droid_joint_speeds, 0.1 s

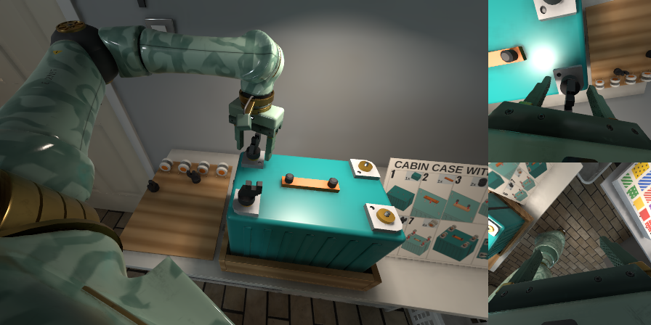R joints 117 -23 67 96 -2 159 29, 415 -390 501, 0 0 -100, 0 -100 0, 110. L joints 115 55 -103 113 132 -105 96, 451 260 298, 0 0 -100, -13 99 0, 69. Torso joints 306. Base. Head 38 45. Camera 142 51 624, 56 43 -71, 62 -79 0

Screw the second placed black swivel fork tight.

[0.00, -0.01, 0.00, 0.00, 0.00, 0.00, 0.00, 0.00, 0.00, 0.01, 0.00, 0.02, -0.01, 0.01, 0.01, 0.37, 0.000, 0.000, 0.000, 0.00, 0.00, 0.00]
